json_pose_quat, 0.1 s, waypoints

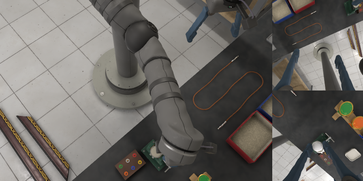R 667 -292 112, -8 8 -99, 85 -51 -11, 36. L 492 -6 290, 0 0 -100, -47 -88 0, 124. Camera 715 -454 880, -32 24 -92, 59 81 1
{"right": {"position": [0.667, -0.292, 0.112], "rotation": [0.053, -0.870, -0.490, 0.016], "gripper": 0.036}, "left": {"position": [0.492, -0.006, 0.290], "rotation": [0.000, 0.970, -0.244, 0.000], "gripper": 0.124}}

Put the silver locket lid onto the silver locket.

{"right": {"position": [0.664, -0.297, 0.110], "gripper": 0.033}}
